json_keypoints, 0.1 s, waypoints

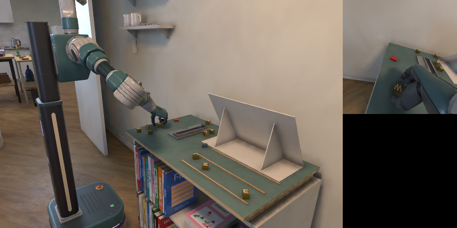R 426 -193 78, 10 28 -95, 95 -31 1, 27, tips 15 17 124, 15 76 126, 6 44 74, -10 40 66, -21 39 60. Base. Camera -264 -1264 569, 55 77 -32, 81 -59 -1
{"arm": {"points": [413.8, -227.4, 192.3, 403.4, -185.9, 77.7, 448.6, -200.6, 78.2], "thumb": [15.1, 17.3, 124.4], "index": [15.4, 76.0, 125.6], "middle": [6.0, 43.7, 73.9], "ring": [-9.6, 40.4, 65.9], "little": [-21.4, 38.8, 59.9]}, "base": [0.0, 0.0, 0.000]}

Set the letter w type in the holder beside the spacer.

{"arm": {"points": [414.3, -227.6, 192.0, 405.3, -186.4, 77.4, 448.5, -200.9, 77.9], "thumb": [15.0, 19.9, 124.4], "index": [15.4, 73.4, 125.6], "middle": [6.1, 43.9, 73.5], "ring": [-9.7, 40.4, 66.0], "little": [-21.2, 38.7, 59.9]}, "base": [-0.2, -0.4, 0.000]}
